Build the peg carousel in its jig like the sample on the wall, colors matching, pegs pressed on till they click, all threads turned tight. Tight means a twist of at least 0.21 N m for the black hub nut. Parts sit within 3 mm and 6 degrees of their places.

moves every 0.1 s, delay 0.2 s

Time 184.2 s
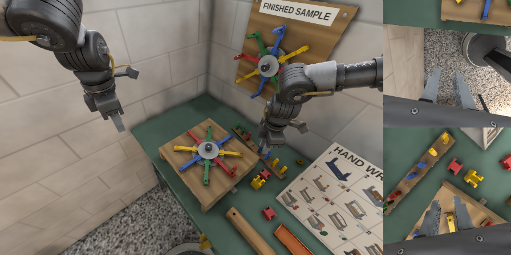C548 R575631341503600499507499400024e616531311 L446585329500600500552500414023e392500302 E500547

R531533520500474501500e512532497
R521523513501483500500e505519499
R511513507501490500500e501509500
R503505502
hold
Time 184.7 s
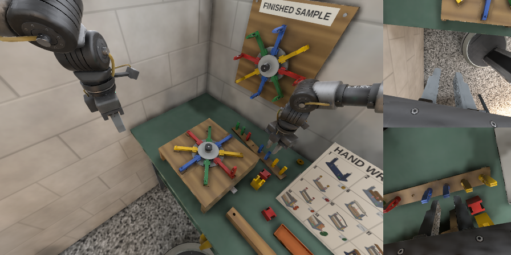C548 R589645350500600499546500411024e622543309 L446584329500600500552500414023e392500301 E500547

hold
hold
hold
R500507500
R500514500
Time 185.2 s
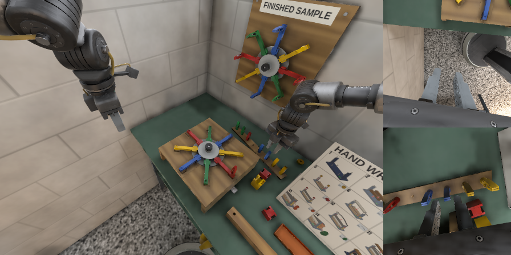C548 R589645350500600500546500411024e622543309 L446584329500600500552500414023e392499301 E500547

R500520500
R500523500
R500522500
R500517500
R500510500
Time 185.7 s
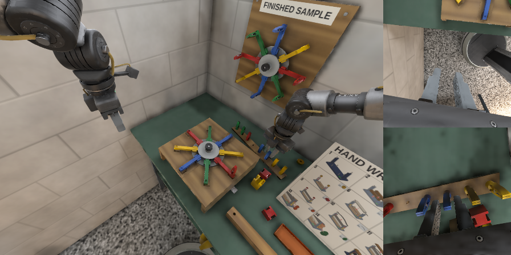C548 R590655350500600500546500411024e620550311 L446584329500600500552500414023e392499301 E500547

R500505499
hold
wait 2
R500500500500500500476
hold
hold
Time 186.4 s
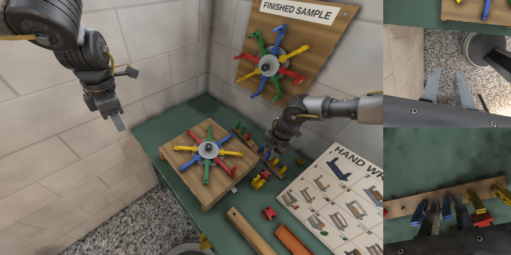C548 R590658350500600500546500411024e620552311 L446584329500600500552500414023e392499301 E500547

hold
hold
hold
R500496500
R500489500
R498477501
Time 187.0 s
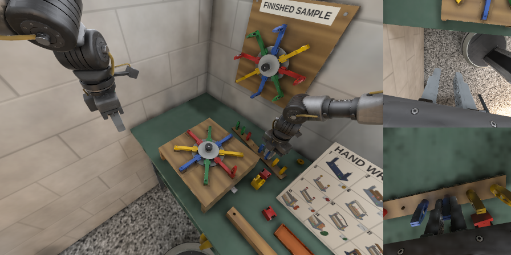C548 R590658350500600500546500411011e620552311 L446584329500600500552500414023e392499301 E500547

R494464501
R486454505500499500500e494470502
R474450510500497500500e485467507
R461455515500496500500e473471514
R452464518499495499500
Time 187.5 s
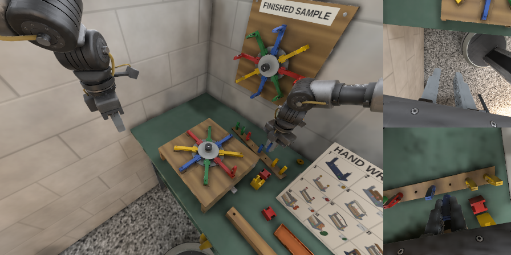C548 R583639353500600500548501412011e618540311 L446585329500600500552500414023e392500302 E500547

R447477520499495499500
R444489521500494500500
R448498519500495501500
R455500517500496501500
R467501513501497500500
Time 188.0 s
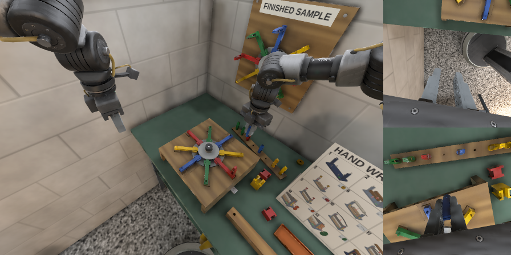C548 R556628363500600499556499417011e595534322 L446585329500600500552500414023e393500302 E500547

R480503508501497500500
R490506503
R497507501
R500506500
R501504500
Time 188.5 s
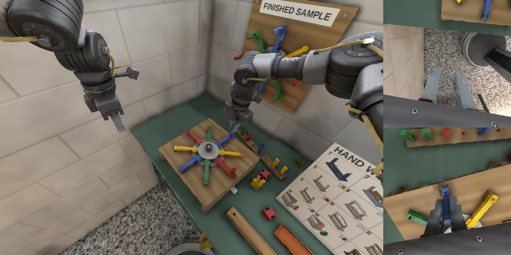C548 R546630367500600500559500419011e585537326 L446585329500600500552500414023e392500302 E500547

R500503500
R500501500
hold
hold
hold
R500500501
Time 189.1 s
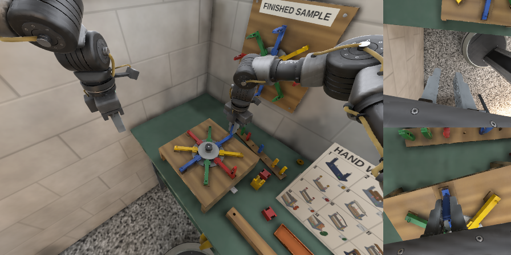C548 R546631367500600500559500419011e585538326 L446585329500600500552500414023e392500302 E500547

R499502501500499500500
R499504501
R500505501
R500505500
R500505500e499500500
R500505500
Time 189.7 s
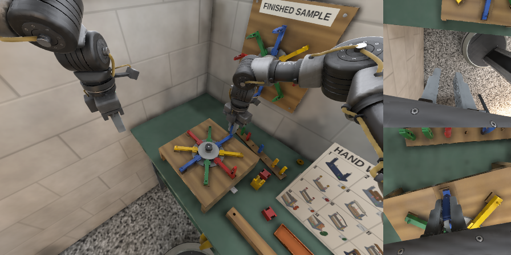C548 R546633367500600500560500420011e584539326 L446585329500600500552500414023e392500302 E500547

R500506500
R500508500
R500509500
R500510500
R500511500
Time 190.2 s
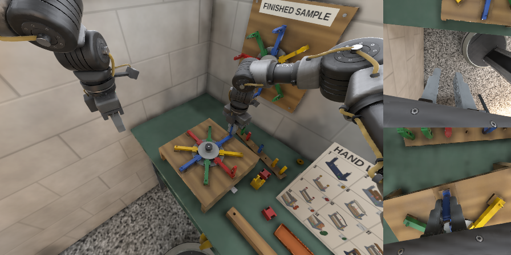C548 R546635368500600500560500420011e584539327 L446585329500600500552500414023e392500302 E500547

R500511500
R500513500
R500514500
hold
hold
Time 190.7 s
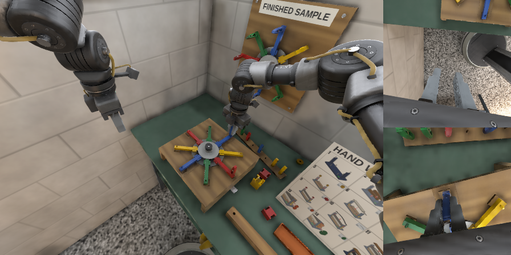C547 R546635368500600501560500420011e583540328 L446585329500600500552500414023e392500303 E500547

R500507500
R501502500
R500501500
R500500500500500500513
hold
hold
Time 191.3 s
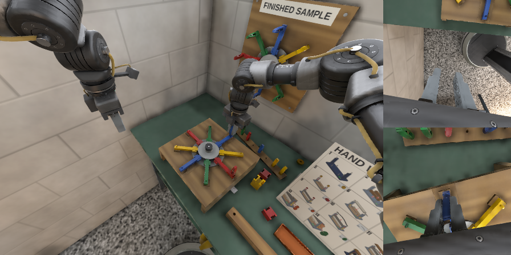C548 R546635367500600500560500420011e583539326 L446585329500600500552500414023e392500301 E500547

hold
R500499500
R500493500
R500485499
R500474499
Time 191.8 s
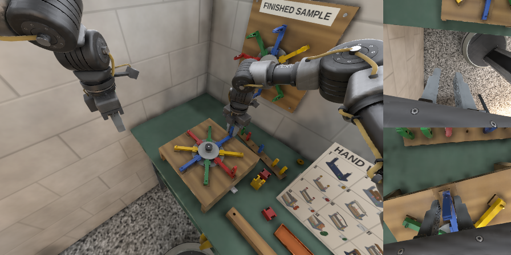C548 R546635367500600500560500420024e584539326 L446584329500600500552500414023e392500302 E500547

R501467501
R501473510500501499500
R502486520502502497500
R508499535507503490500
R516509544511505483500
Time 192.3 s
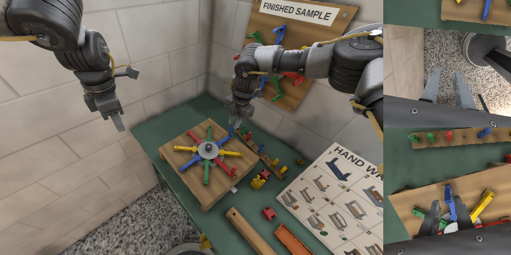C548 R546622370501600501559500419024e581532326 L446584329500600500552500414023e392500302 E500547

R525522535512506482500
R533534518511507484500e487521504
R540543495507506490500
R540543478503505495500
R531533475501504499500
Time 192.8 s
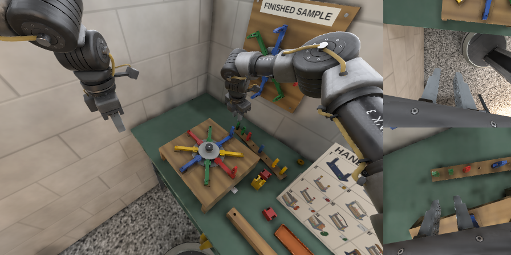C548 R558632385528595516551500414024e572540328 L446585329500600500552500414023e393500301 E500547

R518520481
R507509490500501500500
R501503496
hold
hold
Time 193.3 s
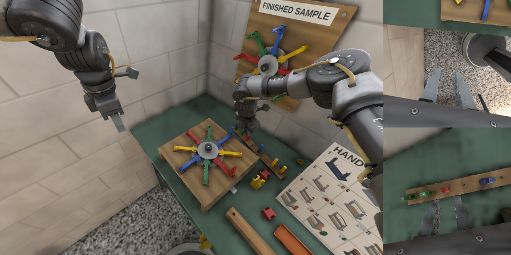C548 R569645376530594516547500411024e581545327 L446585329500600500552500414023e392500302 E500547

hold
hold
hold
R500500500
hold
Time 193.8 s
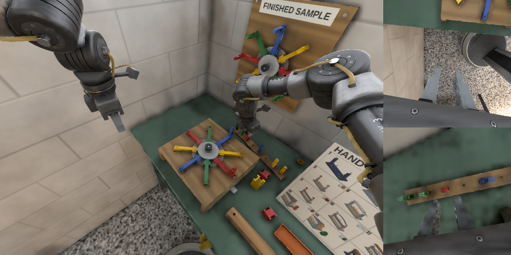C548 R569645376530594516546500411024e581545327 L446585329500600500552500414023e392500302 E500547

R501500500
hold
hold
R501501501e502505500
R501503502e503509500
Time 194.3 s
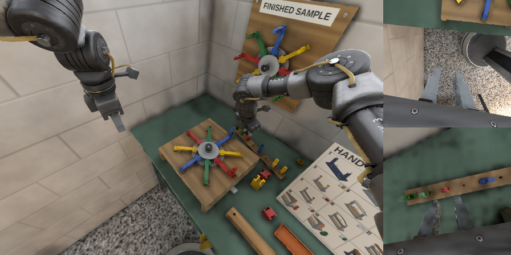C548 R569645376530594516546500411024e581545327 L446585329500600500552500414023e392500302 E500547

R501505502e503511500
R502507502e502511500
R506514504
R509521505
R510523505 L500500500
